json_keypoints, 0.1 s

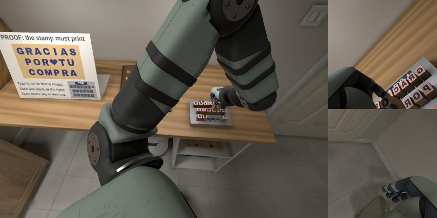R 398 -341 203, 0 0 -100, 94 -35 0, 81, tips 13 -10 103, 18 89 104, 3 90 105, -11 90 102. L 465 253 107, 1 1 -100, -42 -91 -1, 4, tips 13 -28 104, 13 -53 105, 6 -38 53, -9 -35 47. Base. Head 58 54. Camera 92 60 581, 31 50 -81, 85 -53 0
{"right": {"points": [397.8, -340.5, 322.5, 350.9, -323.1, 202.4, 445.2, -358.2, 202.7], "thumb": [12.5, -10.3, 103.3], "index": [17.7, 89.0, 104.3], "middle": [3.3, 89.6, 105.3], "ring": [-10.5, 89.9, 102.2]}, "left": {"points": [463.9, 252.3, 227.1, 459.6, 242.1, 107.0, 469.7, 264.3, 107.2], "thumb": [12.6, -28.1, 103.9], "index": [12.9, -52.6, 104.8], "middle": [5.8, -37.8, 52.7], "ring": [-8.5, -35.5, 46.6]}, "base": [0.0, 0.0, 0.000], "head": [1.013, 0.949]}

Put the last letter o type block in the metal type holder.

{"left": {"points": [470.4, 224.1, 221.8, 465.1, 215.8, 101.8, 476.0, 232.5, 101.8], "thumb": [13.8, -41.1, 99.5], "index": [14.8, -40.3, 100.9], "middle": [5.8, -37.8, 52.6], "ring": [-8.5, -35.5, 46.5]}, "base": [0.1, 0.1, 0.000], "head": [1.011, 0.949]}
